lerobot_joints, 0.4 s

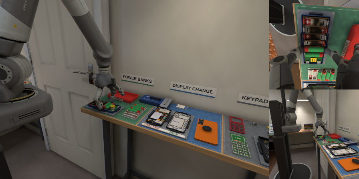R joints 38 16 22 134 -19 35 -27, 422 -116 37, 2 1 -100, 99 15 3, 73, tips 0 -49 175, 30 125 156, 0 47 178, -30 124 157. Torso joints 761. Base. Camera -101 -705 406, 75 56 -35, 61 -79 2
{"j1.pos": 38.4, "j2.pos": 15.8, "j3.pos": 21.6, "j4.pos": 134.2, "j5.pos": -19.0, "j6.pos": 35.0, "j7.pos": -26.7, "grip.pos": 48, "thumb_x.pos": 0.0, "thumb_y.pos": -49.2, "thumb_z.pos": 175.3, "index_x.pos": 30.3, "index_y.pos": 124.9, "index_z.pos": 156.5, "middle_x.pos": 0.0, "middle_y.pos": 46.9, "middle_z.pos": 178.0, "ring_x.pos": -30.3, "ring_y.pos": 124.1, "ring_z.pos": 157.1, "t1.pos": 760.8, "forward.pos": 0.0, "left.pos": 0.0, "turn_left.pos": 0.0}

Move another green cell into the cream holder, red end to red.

{"j1.pos": 38.4, "j2.pos": 15.8, "j3.pos": 21.7, "j4.pos": 134.2, "j5.pos": -19.0, "j6.pos": 35.0, "j7.pos": -26.8, "grip.pos": 31, "thumb_x.pos": 0.0, "thumb_y.pos": -41.8, "thumb_z.pos": 175.3, "index_x.pos": 30.3, "index_y.pos": 124.0, "index_z.pos": 156.6, "middle_x.pos": 0.0, "middle_y.pos": 39.1, "middle_z.pos": 178.0, "ring_x.pos": -30.3, "ring_y.pos": 123.9, "ring_z.pos": 157.7, "t1.pos": 760.8, "forward.pos": 0.0, "left.pos": 0.0, "turn_left.pos": 0.0}
